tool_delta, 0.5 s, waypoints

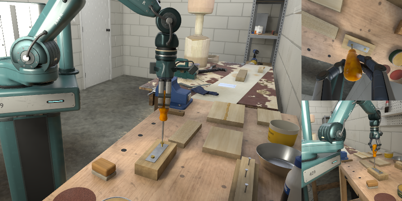R 46 231 654, 0 100 0, -3 0 -100, 19, tips 0 -17 121, 10 18 123, -10 16 122. Camera 417, 1 33 94, 100 -3 0

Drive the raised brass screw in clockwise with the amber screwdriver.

R499502491501500435485t500524488i500477490m500483493
